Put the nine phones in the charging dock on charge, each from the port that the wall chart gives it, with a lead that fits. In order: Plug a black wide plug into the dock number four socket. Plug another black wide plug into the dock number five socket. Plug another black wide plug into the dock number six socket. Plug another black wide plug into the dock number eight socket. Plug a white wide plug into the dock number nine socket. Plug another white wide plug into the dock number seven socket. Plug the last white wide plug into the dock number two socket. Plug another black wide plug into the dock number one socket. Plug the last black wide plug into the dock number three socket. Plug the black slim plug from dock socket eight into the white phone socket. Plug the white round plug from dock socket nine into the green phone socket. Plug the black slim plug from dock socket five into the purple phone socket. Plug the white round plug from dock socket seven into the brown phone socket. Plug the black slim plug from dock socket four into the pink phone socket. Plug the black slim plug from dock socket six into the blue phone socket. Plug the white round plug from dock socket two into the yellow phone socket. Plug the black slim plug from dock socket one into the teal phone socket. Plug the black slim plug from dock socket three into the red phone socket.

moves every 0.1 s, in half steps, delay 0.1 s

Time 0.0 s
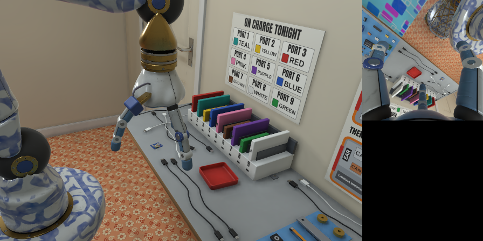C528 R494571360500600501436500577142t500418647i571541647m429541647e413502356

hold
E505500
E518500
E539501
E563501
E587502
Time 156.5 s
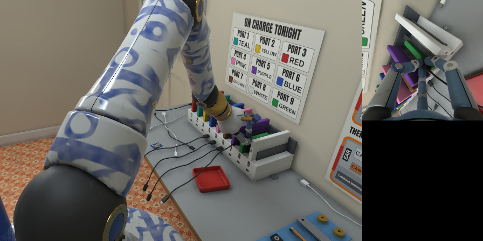C528 R560615440563571531436570468010t500493646i512507646m485508646e499511369

R496480499
R483486493
R467494485t500506497i489495495
R450502479m512494494
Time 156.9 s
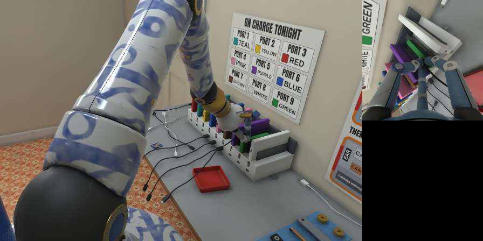C528 R558612439563571532437570467009t500494645i512506646m485508646e498508368

R441512472501500498500
R451540475504500493500i489496494m513494494
R467570483505502489500i488496494
R483584493505502487500
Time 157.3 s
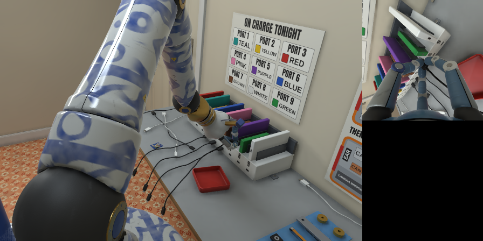C528 R547617434565568533439573469008t500494645i512506646m485507646e492506368

R494580498507500487500
R502568501507498489500e497564536
R508554502504500493500e497552526
R511544505
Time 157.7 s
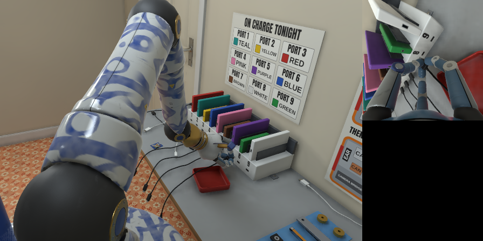C528 R547633433570561536445579472008t500494645i512506646m485507646e490520377

R515534506
R511518505
R504506501
hold
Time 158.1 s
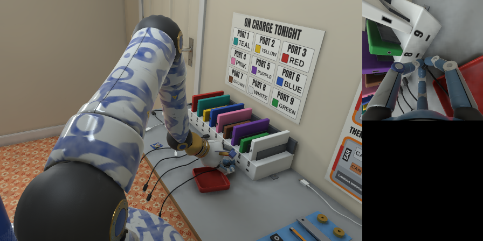C528 R549639435571561535446580473008t500494645i512506646m485507646e492527380

Rm514495493
hold
hold
hold
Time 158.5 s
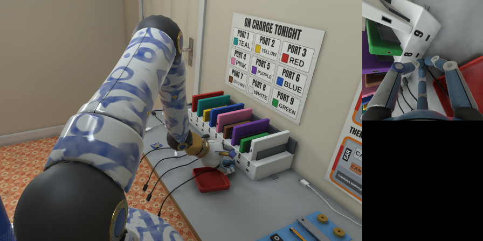C528 R549639435571561536446580473008t500494645i512506646m485508646e492527380

hold
R502498501501500498500t500507496i486496493m515494492
R502498499502500499500i485495492m516493491
R502500499502500499500
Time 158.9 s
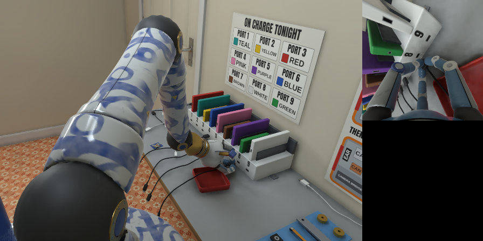C528 R549639435572560536446580473008t500494645i512507646m485508646e492527380

R502498499503502497500
R502498501
R502498501503500497500m517494491
R504500499
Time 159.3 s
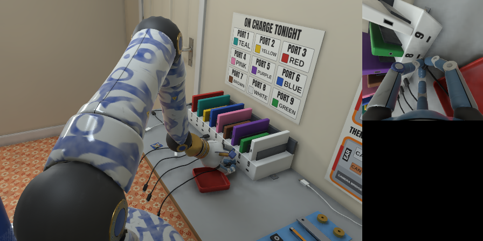C528 R549638435573558536447581475008t500494645i512507646m485507646e491528380

R504500499502502499500
R502498499502502499500
R502498501501500496500
R504498501501500498500i484495491
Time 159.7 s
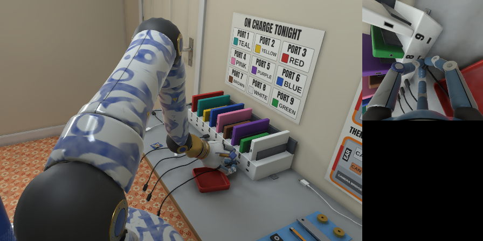C528 R550638434574556537449583477008t500494645i512506646m485508646e492528380

R504500501
R504500501
hold
R501500502t499506497
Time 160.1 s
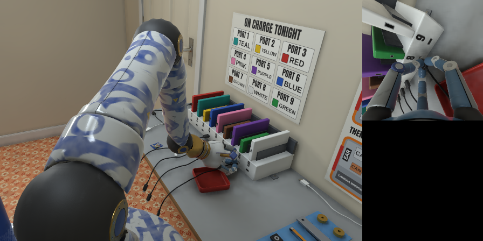C528 R551638435574556537449583477007t500496644i512506645m485507646e492529381

Rt499504498
R500502500t499504498
R500502500t499504498
R501504502t499504498m518494491
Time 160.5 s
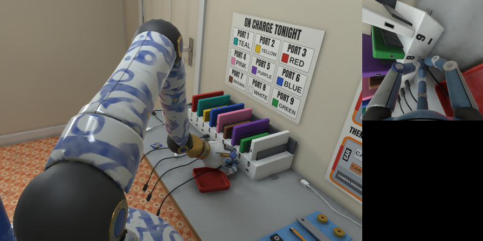C528 R551638435574556537449583477007t500496644i512507646m485507646e492529381

hold
hold
R504500501
hold
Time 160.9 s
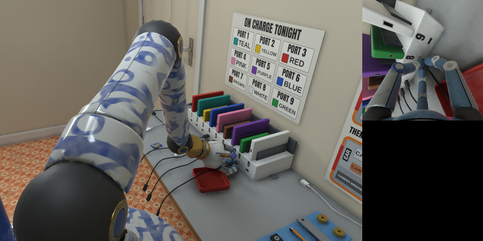C528 R551639435574556537449583477007t500496644i512507646m485507646e492530381

R506498502
hold
R506500502t499503499i483496491m518495491
R506500502t499503499
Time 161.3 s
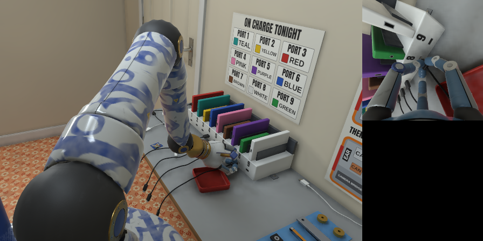C528 R551638435574556537449583477007t500496644i512507646m486508646e492529381

Rt499502499
Rt499502499
hold
Rt499504498i479494488m522492487
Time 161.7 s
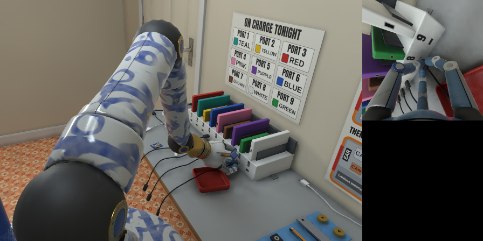C528 R551638435574556537449583477007t500496644i512507646m486508646e492529381

Rt499510494i473490482m528488481
R506500502t499511494i472489481m529487480
R507500504t499510494i472489480
R509500504t499509495m529488480
R509500504t499509495
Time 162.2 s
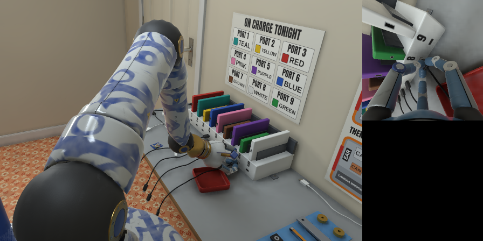C528 R552638435574556537449583477005t500498643i512507645m486508646e492529381

R511500505t499508495i472490481
R513500505
R513500505t499508496m528488481
R515500506
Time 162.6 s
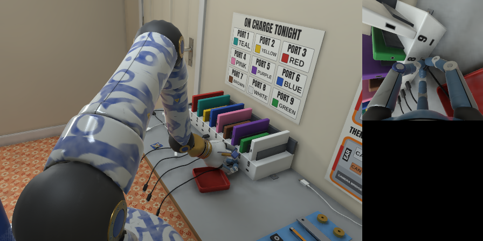C528 R552638436574556537449583476005t500498643i511508645m486508646e493529381

R514500508
R516500508
R516502508t499506497m529488481
R517502507
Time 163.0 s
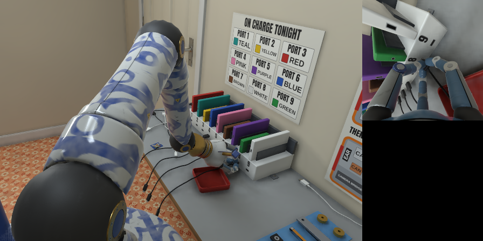C528 R553638436574556537449583477005t500498643i511508645m486509646e493530381

R515500506
hold
hold
Rt499505497m529489480
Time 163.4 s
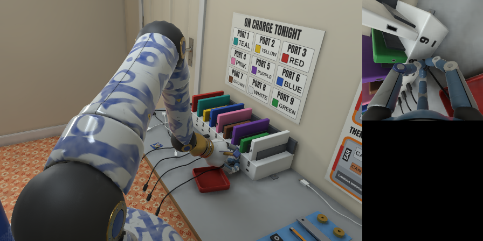C528 R553638436574557537448582476005t500499643i511508645m486509646e493530381

hold
R511502505t499512492i463483468m539482466
R506502502t499514491i462482465m540481463
R504502501t500507496i478490486m524489485
Rt500499500i500500501m500501500
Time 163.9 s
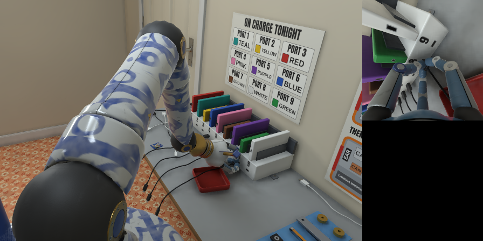C528 R553638436574556537449583477005t500499643i511508645m486508645e493530381

Rt500499500i501501500m499501500
Rt500498500i501501500m499501500
Rt500497500i501501499m499501499
Rm500501500
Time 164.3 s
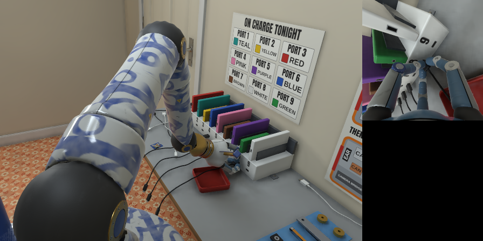C528 R554638437574556537449583477010t500498643i514509646m483510646e493530381

R501498498
R497496497i500501500
R493492496
R487486495i498499500
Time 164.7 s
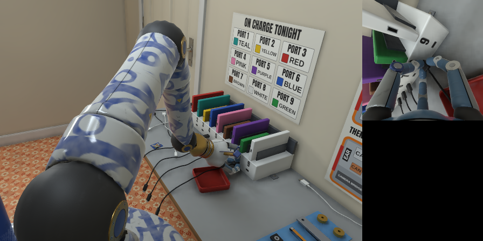C528 R554638436574556537449583477012t500495643i514510645m482511646e493530380

R484482492t500499500i499499500m500501499
R482480491
R484480492t500497501m499500500
R486482492t500491503i501500501e484484498
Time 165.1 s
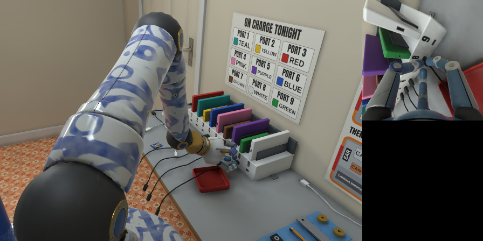C528 R550634435574556537449583477012t500494643i513509645m483512645e492526379

R491488494t500490503m501498501
Rt500492502i502500501m502498501
Rt500496501m503498500
hold
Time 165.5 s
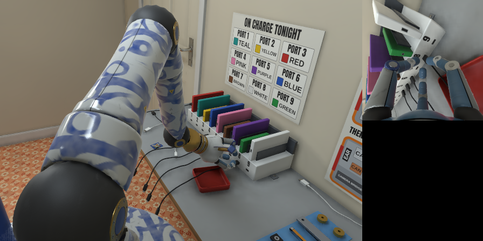C528 R549632433574556537449583477019t500484646i514509646m483510647e490523379

Rm501499500
hold
Rt500499500
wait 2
R491484496
R480468491t500497500i503501500m497501500
R469454484t500495500i505502500m495503500
